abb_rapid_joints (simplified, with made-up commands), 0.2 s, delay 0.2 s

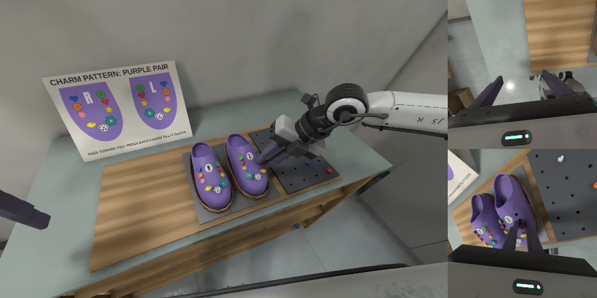R joints 94 62 -102 121 -91 56 77, 434 -167 923, 20 38 -90, -29 -86 -42, 21. L joints 107 94 -86 135 -75 106 -124, 271 368 1022, 0 0 -100, 22 -98 0, 110. Torso joints 370. Base. Head -7 49. Camera 146 -10 1336, 65 -8 -76, -12 -99 0
T_ROB_R: MoveAbsJ [94.0,62.5,-102.2,121.0,-91.1,56.4,77.5], v10, fine, tool0;
T_ROB_R: g_MoveTo 21.2;
T_ROB_L: MoveAbsJ [106.8,93.9,-85.6,135.3,-75.5,105.5,-123.8], v10, fine, tool0;
T_ROB_L: g_MoveTo 109.8;
Set_torso [369.9];
Set_base [0.0,0.0,0.0];
Set_head [-7.0,49.2];

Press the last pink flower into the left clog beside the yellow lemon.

T_ROB_R: MoveAbsJ [99.3,63.3,-103.7,118.1,-85.1,61.9,68.4], v150, fine, tool0;
T_ROB_R: g_MoveTo 26.2;
T_ROB_L: MoveAbsJ [107.1,93.5,-85.2,134.9,-74.9,106.1,-123.7], v10, fine, tool0;
Set_torso [366.1];
